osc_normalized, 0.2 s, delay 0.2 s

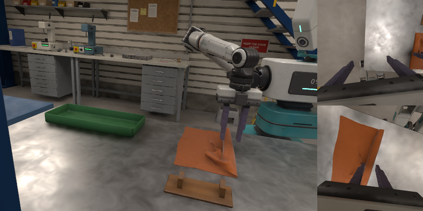R 373 -382 56, 0 0 -100, 5 100 0, 42. L 438 -38 240, 0 0 -100, 0 -100 0, 128. Base. Camera 1039 -613 354, -95 -3 -30, -5 100 7

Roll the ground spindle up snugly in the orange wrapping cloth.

[0.005, 0.028, -0.004, 0.000, -0.002, 0.423, 0.35, 0.000, 0.000, 0.000, 0.000, 0.000, 0.000, -1.00, 0.000, 0.000, 0.000]
